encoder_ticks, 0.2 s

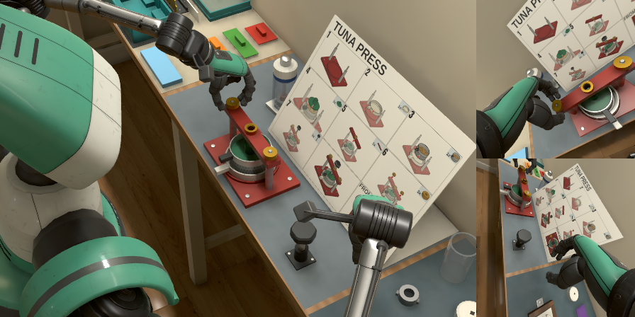R joints 60 66 -32 117 91 -80 -7, 465 -218 170, 0 -1 -100, 64 76 -1, 34, tips 15 22 124, 23 71 126, 6 71 125, -10 40 66, -21 39 60. L joints 130 76 -117 132 67 -66 60, 461 228 124, 0 -1 -100, -100 3 0, 32, tips 15 -24 124, 24 -70 125, 6 -71 126, -10 -40 66, -21 -39 59. Torso joints 229. Base. Camera 19 -672 1041, 30 60 -74, 89 -46 -1
2728,2799,1688,3375,3080,1137,1966,34,15,22,124,23,71,126,6,71,125,-10,40,66,-21,39,60,3526,2909,718,3548,2814,1295,2726,32,15,-24,124,24,-70,125,6,-71,126,-10,-40,66,-21,-39,59,229,0,0,2048

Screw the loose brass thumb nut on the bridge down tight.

2727,2799,1688,3374,3081,1138,1965,34,15,22,124,23,71,126,6,71,125,-10,41,65,-21,39,59,3500,2783,745,3537,2776,1082,3116,32,15,-23,124,24,-70,125,6,-71,126,-10,-40,65,-21,-39,59,229,0,0,2048
